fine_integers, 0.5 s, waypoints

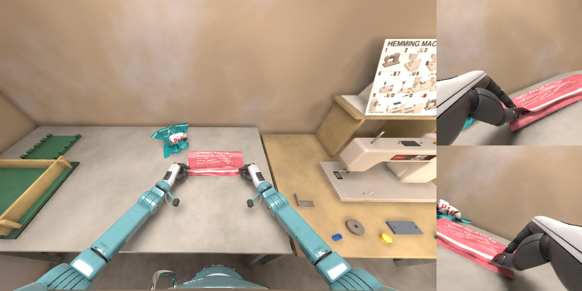R 543 -111 10, 57 48 -67, 76 0 65, 0, tips 16 40 125, 17 51 125, 7 45 63. L 545 150 10, 56 -49 -67, -77 0 -64, 0, tips 15 -41 124, 17 -53 125, 6 -44 66. Base. Head 0 46. Camera 134 0 610, 70 0 -72, 0 -100 0
54277,-11054,959,17555,21143,12092,0,1561,4001,12516,1662,5096,12548,657,4493,6260,54521,14982,1025,-17530,21223,-12077,0,1486,-4144,12424,1667,-5333,12540,593,-4438,6553,0,0,0,20,8007

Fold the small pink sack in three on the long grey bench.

54326,-11072,973,17563,21136,12094,1213,1548,2796,12420,1548,6661,12468,658,4285,7210,54627,14992,1031,-17504,21263,-12081,1154,1481,-2819,12413,1453,-6513,12530,594,-4236,7142,4,-3,2,46,8000
